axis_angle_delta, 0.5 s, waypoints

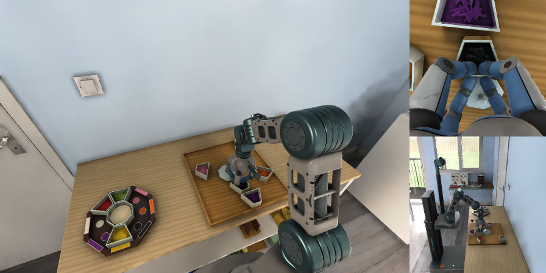R 441 -176 48, 0 -1 -100, 64 77 -1, 15, tips 0 -16 158, 16 0 158, 0 18 158, -16 0 158. Base. Camera 20 134 723, 71 -26 -65, -34 -94 0

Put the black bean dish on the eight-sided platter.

position: 0.0 0.0 0.0; rotation: 0.17 0.63 -0.76 0.7; gripper: 0.0; thumb: 0.0 2.2 -1.1; index: -2.9 0.0 -1.8; middle: 0.0 -2.9 -1.7; ring: 2.9 0.0 -1.8
base: 0.0 0.0 0.0
